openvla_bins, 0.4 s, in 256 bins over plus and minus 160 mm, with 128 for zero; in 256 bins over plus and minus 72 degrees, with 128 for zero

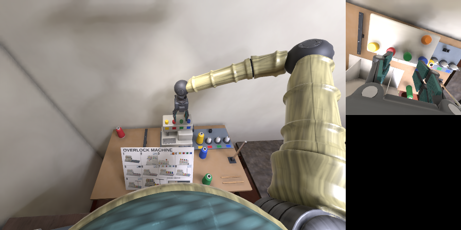R 51 15 861, 1 70 72, 100 -4 3, 62. Base. Head -13 46. Camera 922, 0 -70 -72

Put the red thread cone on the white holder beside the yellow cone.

51 123 134 129 128 128 150 128 128 128 128 128
